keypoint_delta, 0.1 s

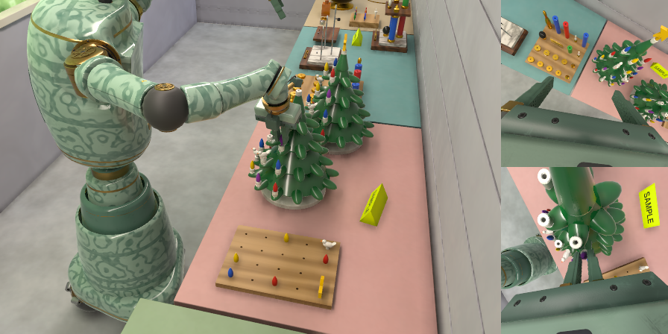R 80 672 1060, 14 95 28, 89 0 -45, 12. L 100 497 1592, 50 87 -1, 0 -1 -100, 110. Base. Camera 901, 0 59 81, 100 1 0

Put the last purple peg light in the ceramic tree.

R499506500506499497496499503 L500500500
